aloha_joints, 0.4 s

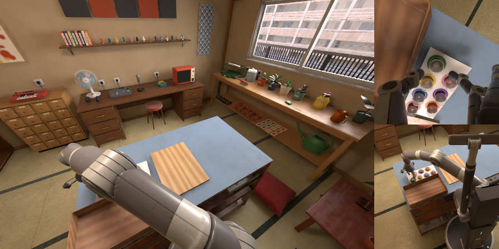R joints -55 56 -12 64 -8 70 -12, 532 530 107, 2 1 -100, 82 57 2, 59, tips 0 -42 176, 30 124 157, 0 40 178, -30 122 159. Torso joints 791. Base. Camera 24 135 854, 77 -20 -61, -25 -97 0
[-0.952, 0.980, -0.204, 1.112, -0.146, 1.229, -0.209, 0.39, 0.000, -0.042, 0.176, 0.030, 0.124, 0.157, 0.000, 0.040, 0.178, -0.030, 0.122, 0.159, 0.791, 0.000, 0.000, 0.000]

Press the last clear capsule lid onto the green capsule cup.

[-0.965, 0.828, -0.217, 1.175, -0.206, 1.343, -0.244, 0.39, 0.000, -0.043, 0.176, 0.030, 0.124, 0.157, 0.000, 0.040, 0.178, -0.030, 0.125, 0.156, 0.791, 0.000, 0.000, 0.000]
